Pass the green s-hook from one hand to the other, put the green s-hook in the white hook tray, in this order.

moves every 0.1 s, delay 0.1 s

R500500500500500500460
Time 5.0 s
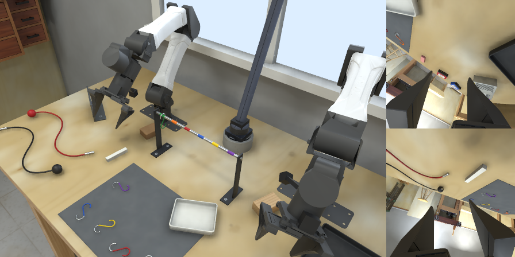C538 R432638439452567443588539473075 L542641336459582459590530469075

R504497501503496502460
R511491502507491504460
R522483504513481509477
R534475506520472514500
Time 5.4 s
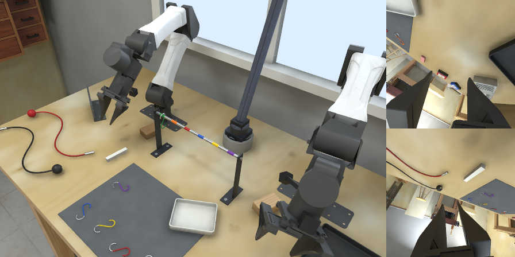C538 R434636438454567441588541477024 L542641336459582459590530469075

R544471511526462519500
R550468516530454525500
R552466522531449530500
R552464524529445535500
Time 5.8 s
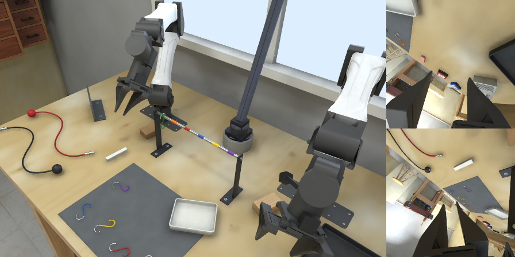C538 R453624435471571435578557527024 L542641336459582459590530469075

R550468524525444539500
R547475523520443541500
R545489520517443544500
R543504518514443547500
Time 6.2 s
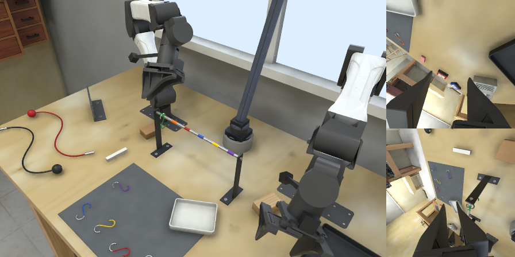C538 R472616438487576436534564569024 L542641336459582459590530469075

R537521515513445552500
R530533513512449555500
R520539510511454557500
R511538507509459556500
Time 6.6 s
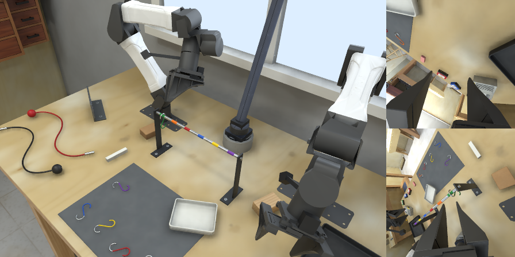C538 R487626444484580442454546576024 L542641336459582459590530469075

R503532504507465551500
R499526502505471544500
R498519499503478534500
R499513498502484525500
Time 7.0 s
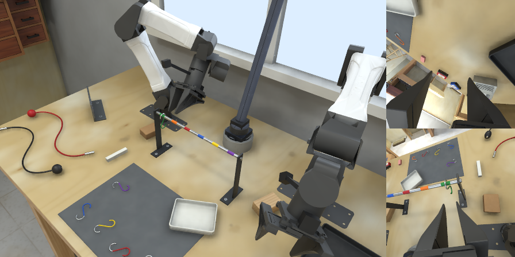C538 R488636446467573441419510558024 L542641336459582459590530469075

R500507497500489516500
hold
hold
hold
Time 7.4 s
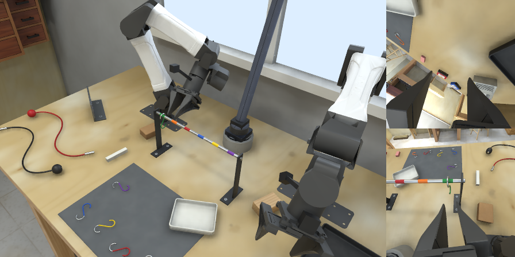C538 R487638446462569439414498551024 L542641336459582459590530469075

R502499498499499500500
R502502497497504498500
R502505494495509497500
R501507489492515496500
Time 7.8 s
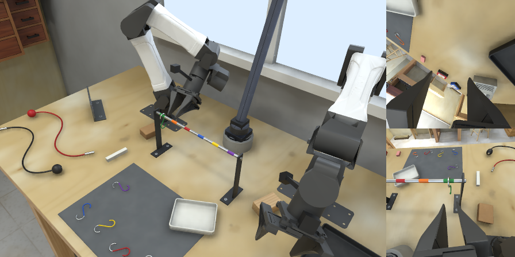C538 R487639446460568439415497553024 L542641336459582459590530469075

R499509484490518495500
R495509481491515496500
R491510480493508498500
R489510479
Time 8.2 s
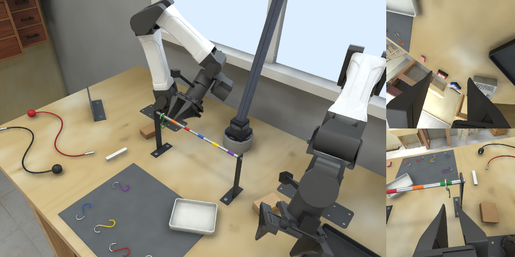C538 R484641442450565443425501567024 L542641336459582459590530469075

R489510479
R493508481
R498507484
R502504488
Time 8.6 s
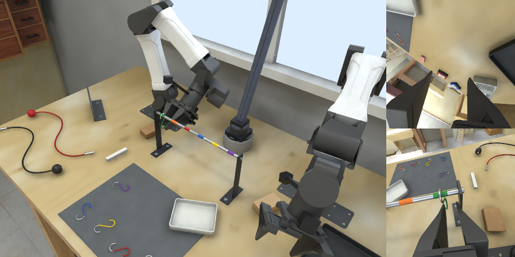C538 R479644438449564443427502568024 L542641336459582459590530469075

hold
R504500494
R503499496499498500476
hold
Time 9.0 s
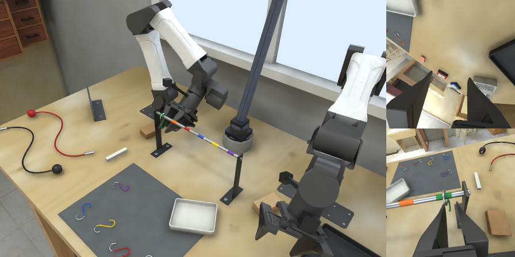C538 R480645436451565442425503566011 L542641336459582459590530469075

hold
hold
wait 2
R501492501
R501486504500501500500
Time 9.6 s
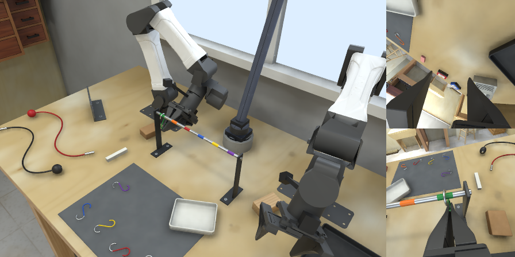C538 R480645436451565441425503566002 L542641336459582459590530469075

R503481508
R504479512501503500500
R505479515500507495500
R506480516499512488500
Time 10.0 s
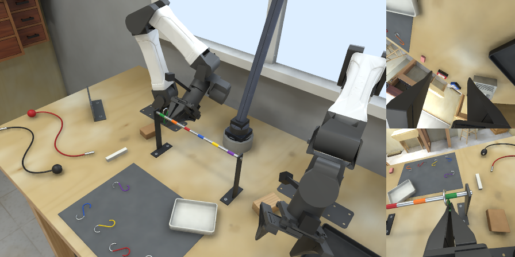C538 R484639437453565440424506565002 L542641336459582459590530469075

R509482514496520475500
R512485510494528463500
R517486506491535452500
R523487503489539446500 L499499501500500500464
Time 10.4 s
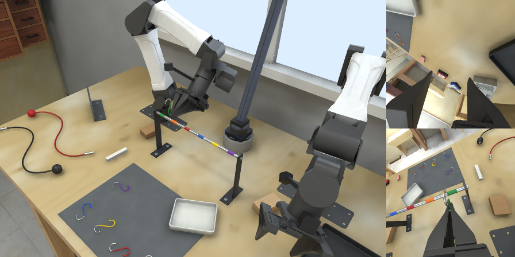C538 R488633439462573444443530577002 L542641336459582459590530469075

R524486499488543443500 L495496506501501502500
R523484494487547441500 L491492512503502503500
R519482488486551442500 L485487518504504506500
R515482481485554443500 L479483524505506508500
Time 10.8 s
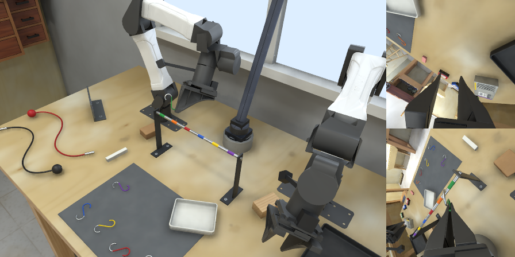C538 R492626436480581444501557582002 L540640338457581460589531467039

R511484474485557444500 L473479533507509509500
R508487467486559445500 L469475540509511510500
R506488460487560445500 L465472544511512510500
R505489454488561444500 L464471546513512509500
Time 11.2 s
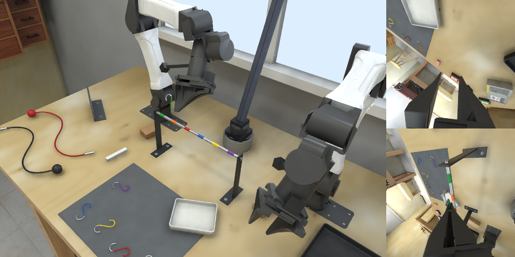C538 R492622429487580441561553559002 L532634345448578467583539460039

R505490451490560443500 L464471548514512507500
R505491449491558441500 L465471549515512505500
R506492449493556439500 L466471549516511503500
R507493448495554438500 L467472547516511502500
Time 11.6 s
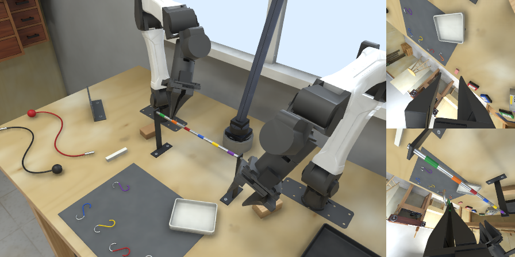C538 R488619414490579439599511498002 L519623359437576485572550452039

R508495448497552436500 L469473547516511500500
R508497448499550436500 L470473548516511500500
R506500450500549436500 L471472549515511499500
R504500451501547437500 L471471549515510499500
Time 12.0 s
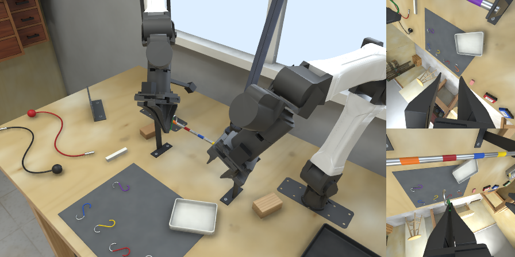C538 R485620400502580440577460451002 L508614372435576502564557449039

R502499456502543442500 L473472546514509499500
R501496461502537449500 L475476542513508498500
R501493468501528460500 L480481536512507498500
R501492476500520470500 L485486530510506498500
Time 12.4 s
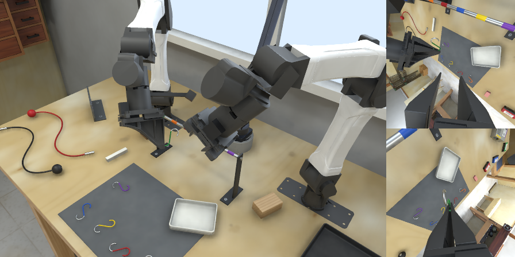C538 R483622391515578439533438429002 L500607383435574515559562448039

L491491523508504498500
R503494490 L495494517507502498500
R504495494499503493500 L498497511505501498500
R503497496
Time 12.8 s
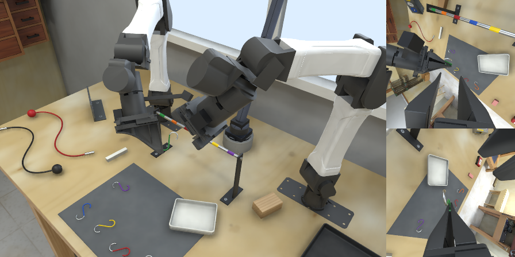C538 R483621387521574436511434426002 L496604389436573522557565449039

L501499504
hold
L501500503
L496505506504502502500
L490510509505503506500
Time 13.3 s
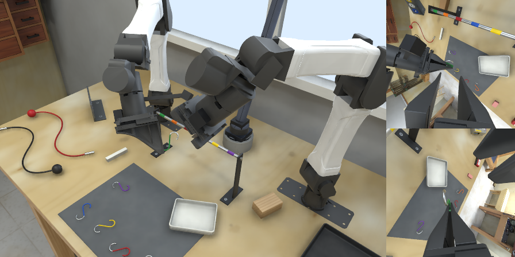C538 R483621386521574436510434426002 L496604390436573523557565450039

L482516512506505509500
L474516513505505513500
L469514512504505514500
L469511511
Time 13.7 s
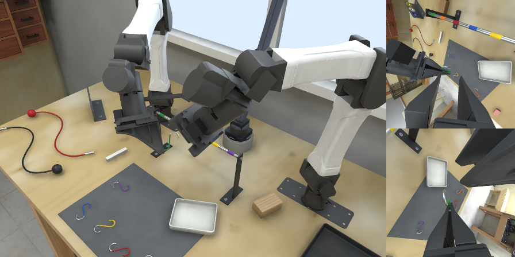C538 R483621386521574436509434426002 L494611393436571528554568451039

L471507507
L476505505
hold
L489499501501499504500
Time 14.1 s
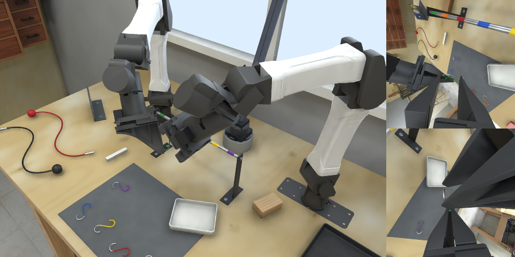C538 R483621386521574436509434426002 L488615395432566531548572450039

L493498501
L495498500500499502461
hold
L497499500
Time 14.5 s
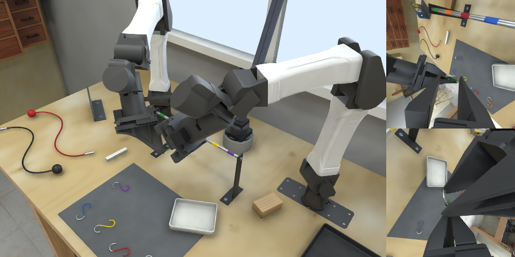C538 R483621386521574436509434426002 L486615395430565531546574451033

hold
hold
hold
R501499498499500499513
hold
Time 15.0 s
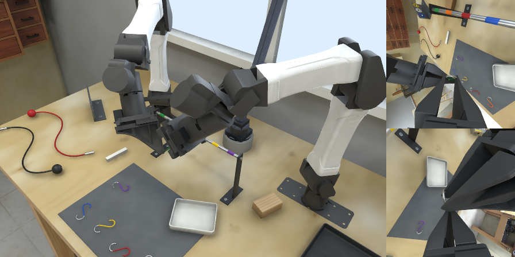C538 R483621386521574436509434426014 L486615395430564531546574450021

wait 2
R499496501
R495492505
R487486512
R479481522
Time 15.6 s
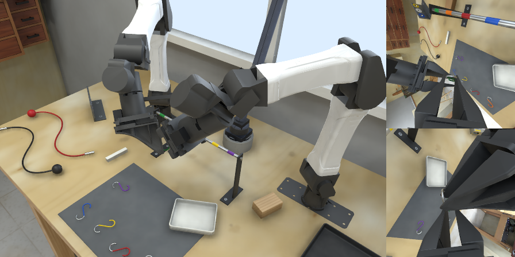C538 R482620386521574436509433426015 L486615395430564531546574450021

R473480531501499499540 L502504496498501499500
R470482539502497499540 L510512489493504497500
R472486542502496499540 L519521482486509496500
R477489542503495499528 L529530475479516494500
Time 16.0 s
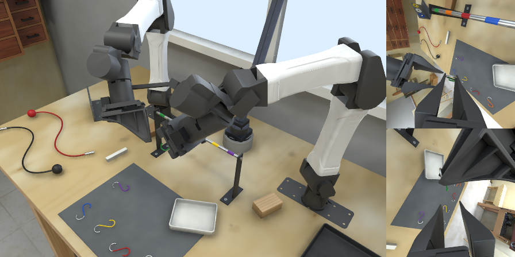C538 R472613393518572433506431428058 L486615394430565530546573449021

R484492536 L537537470473525496500
R491495528 L542541467468533499500
R497497520 L541546464463538503500
R501499513 L534551461457540508500
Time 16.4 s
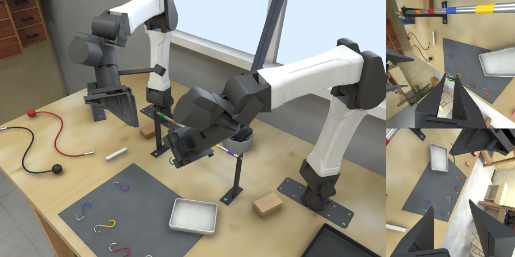C538 R464611402519573435507433426075 L494625386437573527537558427021

R503499508500497499500 L524557462454538510500
L512561466454534510500
L501558471458529509500
L493550476464522508500
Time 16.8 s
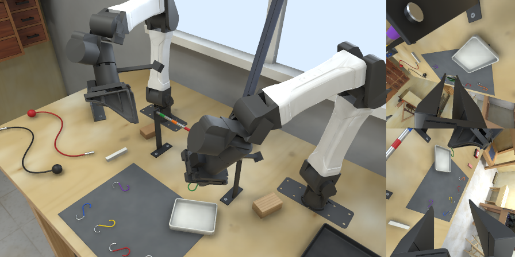C538 R464611404521574436508433426075 L505643378444580521506529404021

L489538479472515507500
L488526482479510507500
L488514486485506506500
L489506489
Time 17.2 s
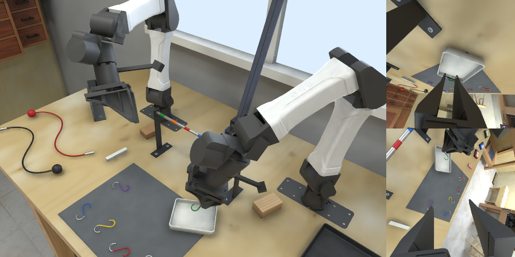C538 R465611404521574436508433426075 L505656375444582510490506401021

L491501492
hold
hold
L495504497497500502500
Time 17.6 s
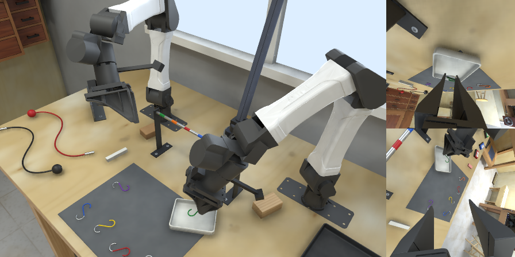C538 R465611404521574436508433426075 L504657373441581507488500401021

L494508498497501503500
L493512500498500503500
L493513501499499504500
L492511502500498504500
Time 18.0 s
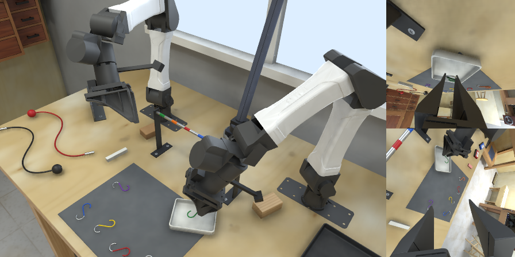C538 R465611404521574436508433426075 L503659373441581507488499401021

L492509502501497505500
L492505500
L493502499
hold
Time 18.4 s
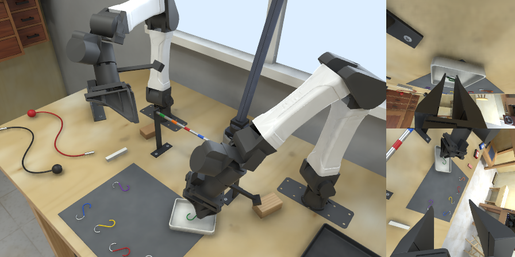C538 R465611404521574436508433426075 L503663374440579507489500401021

hold
L496500499500499501512
hold
hold
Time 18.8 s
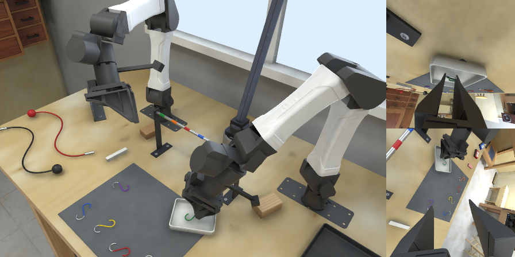C538 R465611404521574436508433426075 L502663374438579506489499401033

hold
L497497499
L496491499
L497482499
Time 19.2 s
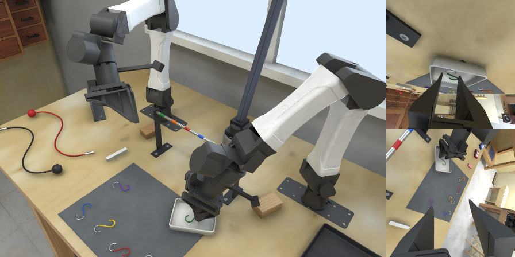C538 R465611404521574436508433426075 L502663374438579506489499401033

L504468496
L514457492501499499540
L527451487501499498540
L537452485501500496540
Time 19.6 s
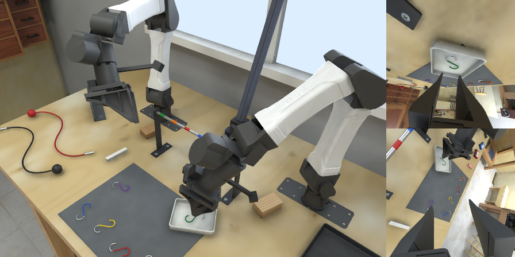C538 R465611404521574436508433426075 L500652372434575504491498400046

L542458488502502494500
L541465492
L535475497
L528485502
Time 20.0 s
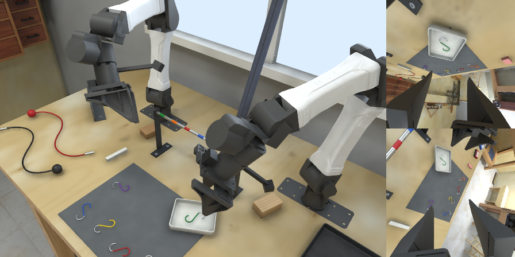C538 R465611404521574436508433426075 L508637365433575502494497400074

L521494505
hold
hold
hold
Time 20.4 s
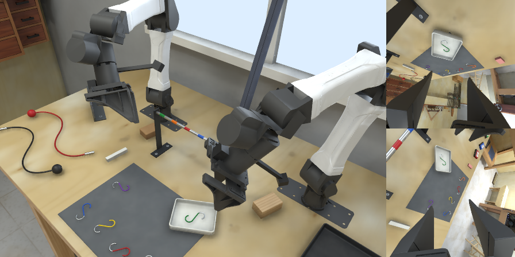C538 R465611404521574436508433426075 L513634365437577504492499400074

hold
hold
hold
hold
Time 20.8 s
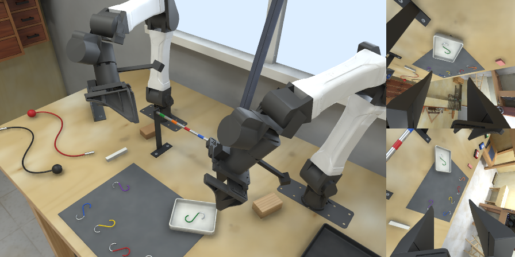C538 R465611404521574436508433426075 L514634366438578505491499400074

hold
hold
hold
hold
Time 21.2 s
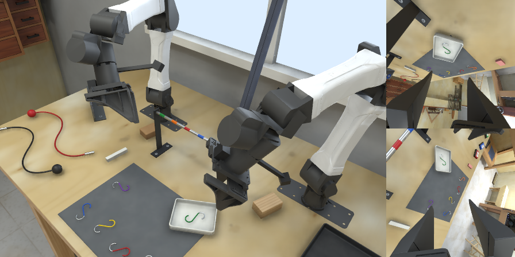C538 R465611404521574436508433426075 L514634366438578505491499400074

hold
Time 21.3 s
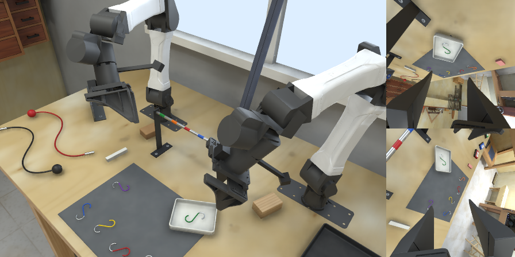C538 R465611404521574436508433426075 L514634366438578505491499400074

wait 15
R502499501
done
